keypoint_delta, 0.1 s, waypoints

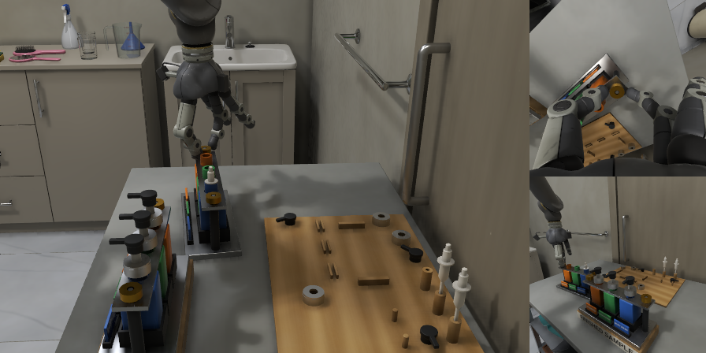R -124 409 1049, 2 100 3, 54 -3 84, 30, tips 0 -28 175, 30 118 162, 0 25 178, -30 122 159. Camera 537, 0 42 91, 100 0 0

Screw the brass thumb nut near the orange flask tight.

R500500501499499512502500487t500504500i500506495m500496500r500502498
